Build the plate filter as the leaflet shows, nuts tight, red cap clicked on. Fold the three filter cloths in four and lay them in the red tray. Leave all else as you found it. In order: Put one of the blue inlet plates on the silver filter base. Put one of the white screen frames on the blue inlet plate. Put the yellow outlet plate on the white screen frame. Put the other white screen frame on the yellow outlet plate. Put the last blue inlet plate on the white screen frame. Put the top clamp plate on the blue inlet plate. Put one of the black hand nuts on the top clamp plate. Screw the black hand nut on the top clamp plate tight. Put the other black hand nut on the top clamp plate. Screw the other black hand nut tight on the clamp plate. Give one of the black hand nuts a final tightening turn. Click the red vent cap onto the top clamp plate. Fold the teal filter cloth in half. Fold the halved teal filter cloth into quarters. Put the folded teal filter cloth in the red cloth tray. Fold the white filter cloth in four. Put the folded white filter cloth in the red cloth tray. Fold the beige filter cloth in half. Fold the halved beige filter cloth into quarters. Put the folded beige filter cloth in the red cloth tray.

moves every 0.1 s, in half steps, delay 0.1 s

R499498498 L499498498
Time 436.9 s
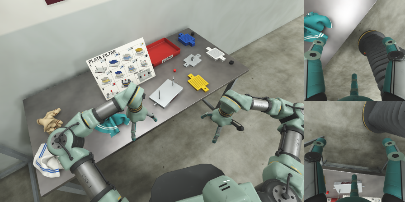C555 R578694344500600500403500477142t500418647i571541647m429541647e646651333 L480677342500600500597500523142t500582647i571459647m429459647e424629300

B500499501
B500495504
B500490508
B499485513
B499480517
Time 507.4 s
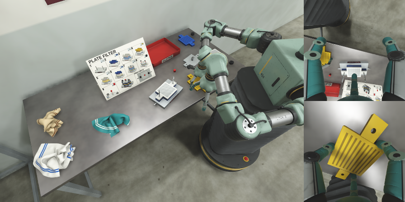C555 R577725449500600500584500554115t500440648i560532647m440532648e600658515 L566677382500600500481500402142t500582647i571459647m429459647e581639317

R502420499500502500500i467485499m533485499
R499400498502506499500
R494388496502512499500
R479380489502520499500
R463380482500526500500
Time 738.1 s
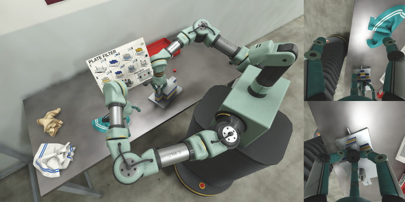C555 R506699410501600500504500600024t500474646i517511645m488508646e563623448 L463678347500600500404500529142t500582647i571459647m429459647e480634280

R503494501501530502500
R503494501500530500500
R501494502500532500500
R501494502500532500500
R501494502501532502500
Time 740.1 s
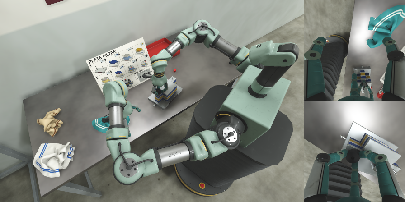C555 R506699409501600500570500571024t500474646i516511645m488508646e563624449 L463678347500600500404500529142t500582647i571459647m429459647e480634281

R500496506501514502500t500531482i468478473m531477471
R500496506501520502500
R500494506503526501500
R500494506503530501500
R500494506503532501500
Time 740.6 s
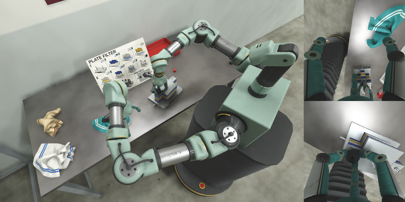C555 R506699409501600499577500564024t500474646i516510645m488508646e563624449 L463678347500600500404500529142t500582647i571459647m429459647e480634281

R500494506501532502500
R500494506501532502500
R501494508501532502500
R501494508500528500500
R501494508500520500500
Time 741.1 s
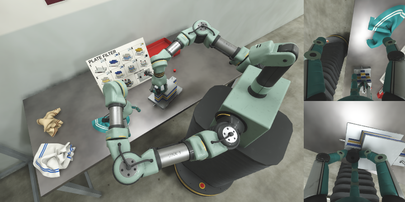C555 R506699409500600500588500547024t500474646i516510645m489508646e563624449 L463678347500600500404500529142t500582647i571459647m429459647e480634281

hold
Ri468479474m530476472
hold
R501496508503504501500
hold
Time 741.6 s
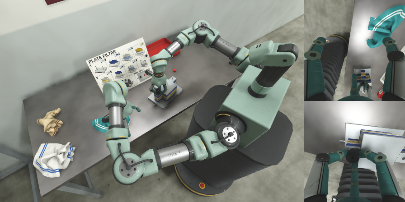C555 R506699409501600499591500541024t500473646i516510645m488508646e563624449 L463678347500600500404500529142t500582647i571459647m429459647e480634281

hold
hold
hold
hold
R502494506500502500500
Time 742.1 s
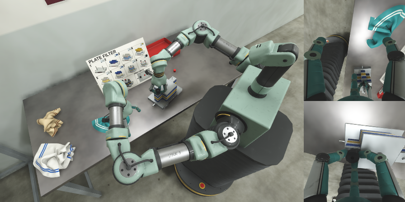C555 R505699410500600500591500541024t500473646i516510645m488507646e562624449 L463678347500600500404500529142t500582647i571459647m429459647e480634281

Rt499533482i470478475
hold
hold
R504496505
hold
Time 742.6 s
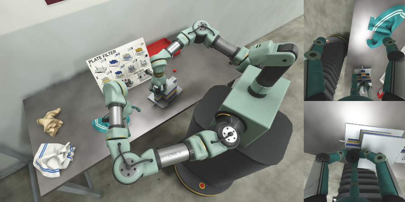C555 R505699410501600500591500540024t500473646i515510645m488507646e562624449 L463678347500600500404500529142t500582647i571459647m429459647e480634281

hold
Ri471478476
hold
hold
hold
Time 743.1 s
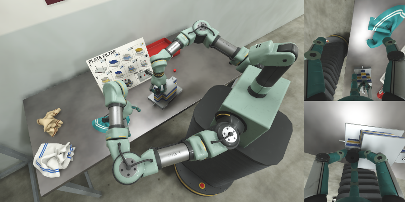C555 R505699410500600500591500540024t500473646i515510645m488507646e563624449 L463678347500600500404500529142t500582647i571459647m429459647e480634281

hold
hold
hold
Ri472478477m530476473
hold
hold
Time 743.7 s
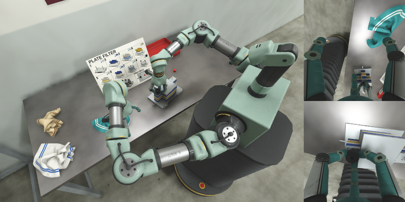C555 R505698410500600500591500540023t500473646i515509645m488507646e563624449 L463678347500600500404500529142t500582647i571459647m429459647e480634281

hold
hold
hold
hold
hold
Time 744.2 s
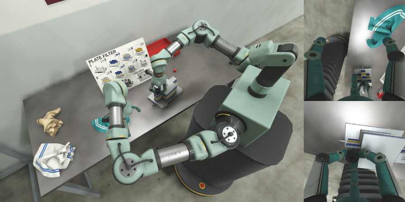C555 R505698410500600500591500540023t500473646i515509645m489507646e563624449 L463678347500600500404500529142t500582647i571459647m429459647e480634281

Rt499534481i473479478m529476473
hold
hold
hold
hold
hold
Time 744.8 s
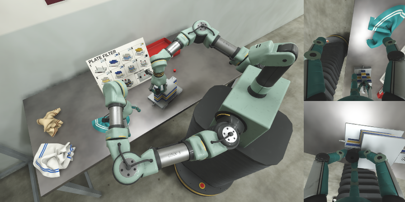C555 R505698410500600500591500540023t500473646i515509645m489507646e563624449 L463678347500600500404500529142t500582647i571459647m429459647e480634281

hold
hold
Rt499534481i474479479
hold
hold
hold
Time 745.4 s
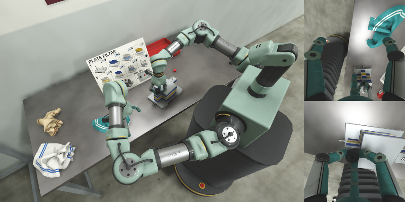C555 R505698410500600500591500540023t500472646i516509645m489507646e563624449 L463678347500600500404500529142t500582647i571459647m429459647e480634281

hold
hold
Rt499534480m528475473
hold
Rt499534480i475480480
hold
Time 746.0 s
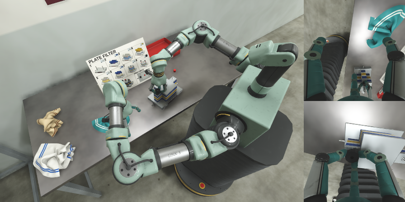C555 R505698410500600500591500540023t500472646i516508645m489507646e563624449 L463678347500600500404500529142t500582647i571459647m429459647e480634281

hold
hold
hold
hold
Rt499535481i475481481m527475474
hold
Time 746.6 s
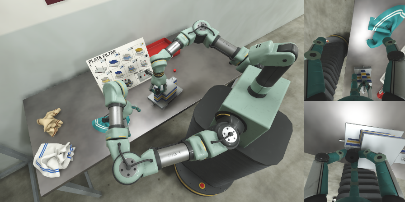C555 R505698410500600500591500540023t500472646i516508645m489507646e563624449 L463678347500600500404500529142t500582647i571459647m429459647e480634281

hold
hold
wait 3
Rt499535480m526474474
hold
hold
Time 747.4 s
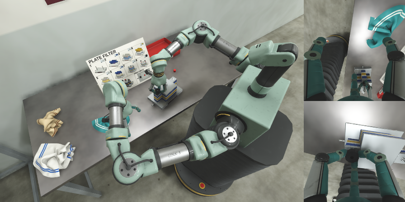C555 R505698410500600500591500540023t500472646i516508645m489507646e563624449 L463678347500600500404500529142t500582647i571459647m429459647e480634281

hold
Rt499535480i476481482
hold
hold
hold
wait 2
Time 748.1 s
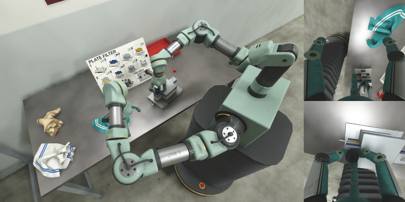C555 R505698410500600500591500540024t500472646i516508645m489506646e563624449 L463678347500600500404500529142t500582647i571459647m429459647e480634281

hold
hold
Rt499535480i477482483m525473474
hold
hold
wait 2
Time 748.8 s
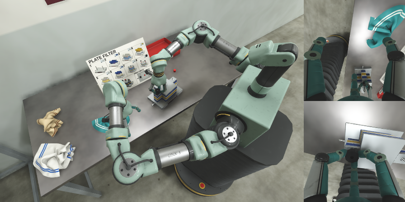C555 R505698410500600500591500540024t500472646i516508645m489506646e563624449 L463678347500600500404500529142t500582647i571459647m429459647e480634281

hold
hold
hold
hold
hold
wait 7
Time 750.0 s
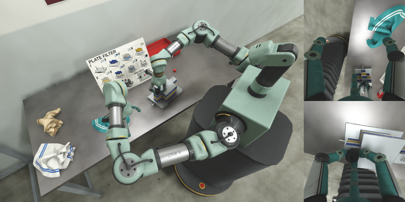C555 R505698410500600500591500540024t500472646i516508645m489506646e563624449 L463678347500600500404500529142t500582647i571459647m429459647e480634281

hold
hold
hold
hold
hold
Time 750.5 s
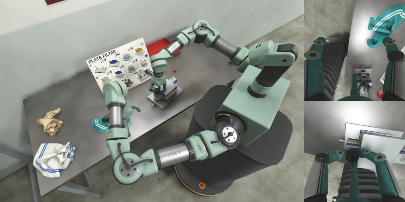C555 R505698410500600500592500540024t500472646i516508645m489506646e563624449 L463678347500600500404500529142t500582647i571459647m429459647e480634281

hold
hold
Rt499536479i478482484m526474474
hold
R504498500500500500500
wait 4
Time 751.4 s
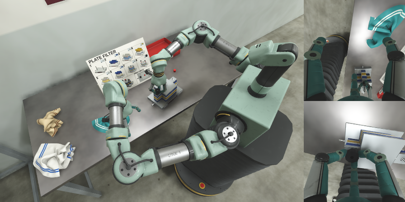C555 R505698410500600500591500541024t500472646i516508645m489506646e563624449 L463678347500600500404500529142t500582647i571459647m429459647e480634281

hold
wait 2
Rt499533482i479485486m527477476
Rt499516494i491492495m513489492
Rt500499500i500500501m500500501
R504498500t500498500i501501500m498500500
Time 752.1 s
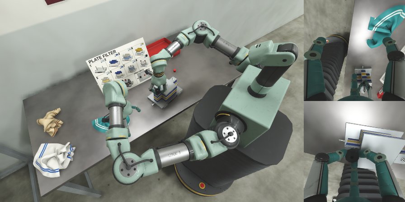C555 R505698410500600500591500541025t500472646i517508645m489507646e562624449 L463678347500600500404500529142t500582647i571459647m429459647e480634281

Rt500497500i502501500m497501500
Rt500497499i503502499m496501499
R502498499t500493500i510506500m487507500
Rt500493500i509506500m485509500
Rt500497501i507505501
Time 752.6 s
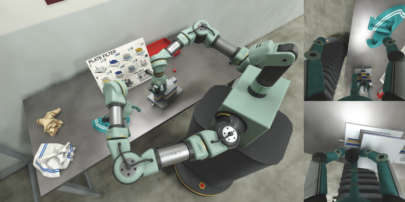C555 R505698410500600500592500540040t500464646i523512646m481511646e562624449 L463678347500600500404500529142t500582647i571459647m429459647e480634281

Rt500502501i503503501
Rt500505501i502502501
Rt500504500
hold
hold
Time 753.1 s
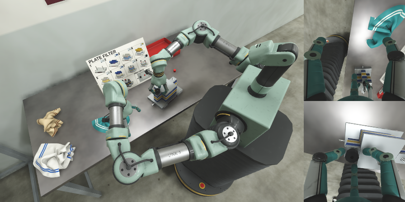C555 R505698410500600500591500540051t500466647i528516647m471517646e562624449 L463678347500600500404500529142t500582647i571459647m429459647e480634281

hold
hold
hold
hold
hold
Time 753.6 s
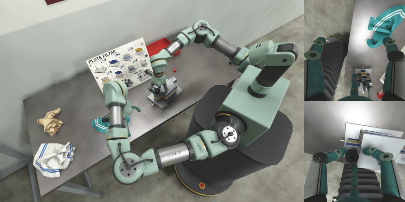C555 R505698410500600500591500540050t500467647i529516647m471517646e562624448 L463678347500600500404500529142t500582647i571459647m429459647e480634281

hold
hold
hold
hold
hold
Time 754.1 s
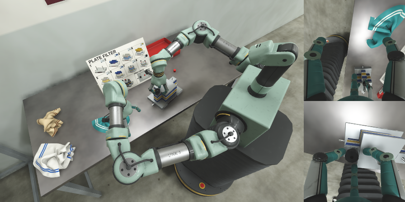C555 R505698410500600500591500540050t500467647i529516647m471517646e562624448 L463678347500600500404500529142t500582647i571459647m429459647e480634281

hold
hold
hold
hold
hold
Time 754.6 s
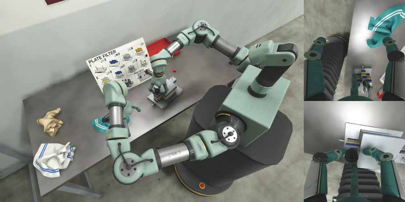C555 R505698410500600500591500540050t500467647i529516647m471517646e562624448 L463678347500600500404500529142t500582647i571459647m429459647e480634281

hold
hold
hold
hold
hold
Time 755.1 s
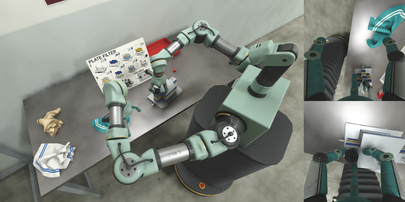C555 R505698410500600500591500540051t500467647i529516647m471517646e562624448 L463678347500600500404500529142t500582647i571459647m429459647e480634281

hold
hold
hold
hold
hold
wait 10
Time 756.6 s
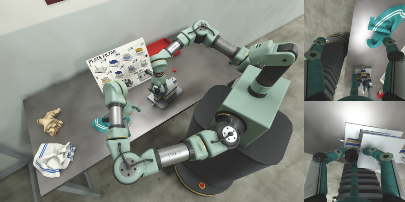C555 R505698410500600500591500540051t500467647i529516647m471517646e562624448 L463678347500600500404500529142t500582647i571459647m429459647e480634281

hold
hold
hold
hold
hold
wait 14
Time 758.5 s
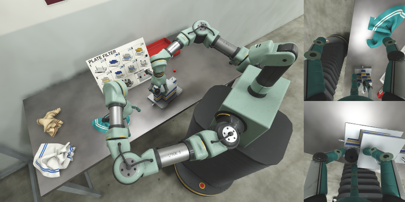C555 R505698410500600500591500540051t500467647i529516647m471517646e562624448 L463678347500600500404500529142t500582647i571459647m429459647e480634281

hold
hold
hold
hold
hold
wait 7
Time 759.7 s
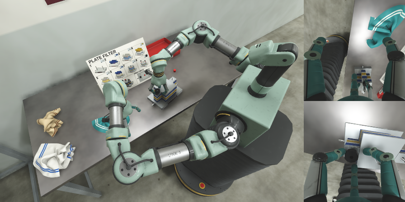C555 R505698410500600500591500540051t500467647i529516647m471517646e562624448 L463678347500600500404500529142t500582647i571459647m429459647e480634281

hold
hold
hold
hold
hold
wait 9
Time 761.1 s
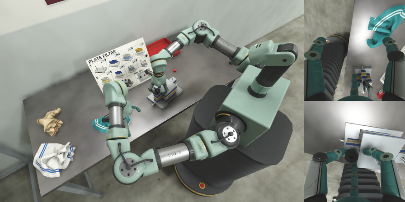C555 R505698410500600500591500540051t500467647i529516647m471517646e562624448 L463678347500600500404500529142t500582647i571459647m429459647e480634281

hold
hold
hold
hold
hold
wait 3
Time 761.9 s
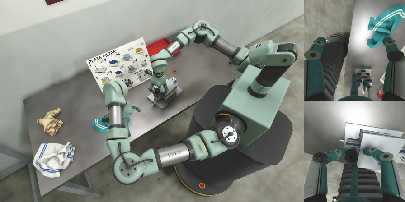C555 R505698410500600500591500540051t500467647i529516647m471517646e562624448 L463678347500600500404500529142t500582647i571459647m429459647e480634281

hold
hold
hold
hold
hold
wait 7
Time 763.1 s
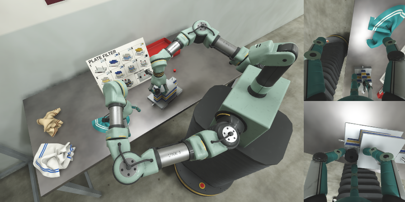C555 R505698410500600500591500540051t500467647i529516647m471517646e562624448 L463678347500600500404500529142t500582647i571459647m429459647e480634281

hold
hold
hold
hold
hold
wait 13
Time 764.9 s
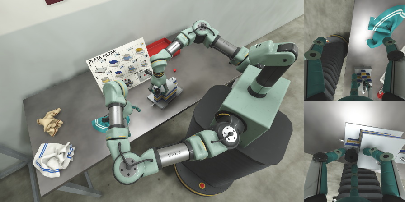C555 R505698410500600500591500540051t500467647i529516647m471517646e562624448 L463678347500600500404500529142t500582647i571459647m429459647e480634281

hold
hold
hold
hold
hold
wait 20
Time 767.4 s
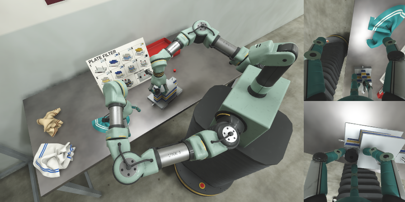C555 R505698410500600500591500540051t500467647i529516647m471517646e562624448 L463678347500600500404500529142t500582647i571459647m429459647e480634281

hold
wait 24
R505480502t500495500i504503500m496502501
R506460504
R506434504
R505418502t500499500i502501500m498501500
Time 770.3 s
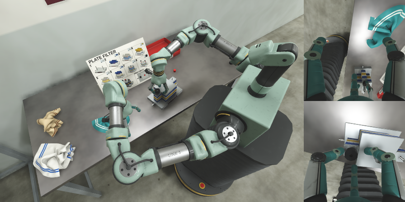C555 R505694410500600500591500540059t500462647i532519647m468518647e563621448 L463678347500600500404500529142t500582647i571459647m429459647e480634281

R505420502
R511430507500496500500
R525446520500492500500
R546460536500488500500
R569468557500488500500
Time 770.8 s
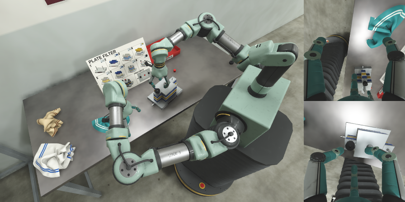C555 R508681413500600500590500543060t500462647i533519647m467519647e568613449 L463678347500600500404500529142t500582647i571459647m429459647e480634281

R587476572500486500500
R602480583500486500500
R610484587500486500500
R611488584500486500500
R607492579500486500500
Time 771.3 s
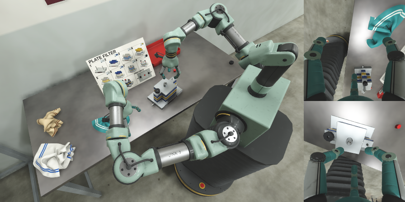C555 R526678428499600500586500551060t500462647i533519647m467519647e586610464 L463678347500600500404500529142t500582647i571459647m429459647e480634280

R602496570500486500500
R598498566499488498500
R597500559499488498500
R597502559499488498500
R599502559502488499500
